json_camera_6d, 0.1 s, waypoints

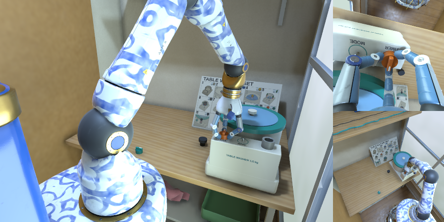R 212 85 784, -4 92 40, -73 -30 61, 24, tips 0 -18 143, 20 10 145, -17 11 144. Base. Camera 569, 0 -92 -39
{"arm": {"position": [0.212, 0.085, 0.784], "rotation": [-0.677, 0.272, -0.684, -0.735, -0.296, 0.610], "gripper": 0.024, "thumb": [0.000, -0.018, 0.143], "index": [0.020, 0.010, 0.145], "middle": [-0.017, 0.011, 0.144]}, "base": [0.000, 0.000, 0.000]}

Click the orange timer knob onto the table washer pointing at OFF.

{"arm": {"position": [0.211, 0.101, 0.791], "rotation": [-0.672, 0.269, -0.690, -0.740, -0.288, 0.608], "gripper": 0.034, "thumb": [0.000, 0.017, 0.119], "index": [-0.026, -0.014, 0.102], "middle": [0.026, -0.014, 0.103]}, "base": [0.000, 0.000, 0.000]}
